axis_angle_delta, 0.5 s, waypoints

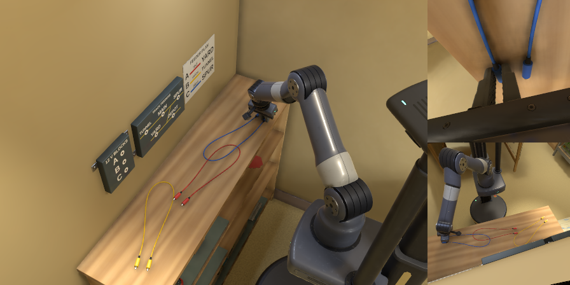R 481 -413 15, -4 -38 -93, 100 -10 0, 12. Base. Camera 75 841 1235, 32 -61 -73, -89 -46 0

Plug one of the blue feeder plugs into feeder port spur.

position: 0.5 0.9 1.7; rotation: -0.06 -0.19 0.98 2.7; gripper: 0.0
base: 0.0 0.0 0.0
